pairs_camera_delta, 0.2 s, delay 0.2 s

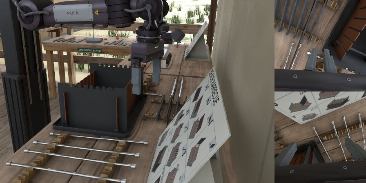R 28 -22 749, -2 94 34, -49 29 -82, 110. L 80 -128 1099, -2 94 34, -99 3 -14, 14. Base. Camera 457, 2 -94 -34

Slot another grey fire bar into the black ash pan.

R: position x=+0 y=+1 z=-1 rotation rx=+0.1 ry=+0.0 rz=-0.1 | L: position x=+0 y=+1 z=-2 rotation rx=+0.1 ry=+0.0 rz=+0.0 | base forward=-2 left=+63 turn_left=-5.4
